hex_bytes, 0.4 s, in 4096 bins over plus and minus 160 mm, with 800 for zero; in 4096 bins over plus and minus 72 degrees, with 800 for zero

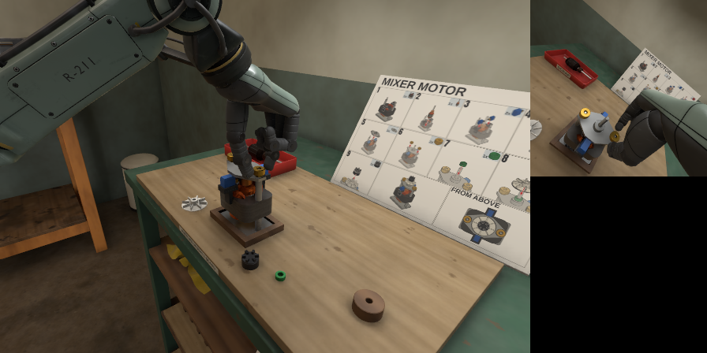R -7 192 445, 0 100 -1, 75 0 66, 13, tips 20 33 149, 21 79 150, 8 52 85, -13 48 78. Camera 350, 1 43 90, 100 -2 0

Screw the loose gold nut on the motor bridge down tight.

7FD8077FE80780041FE128008008008008008008017FF82880080080C
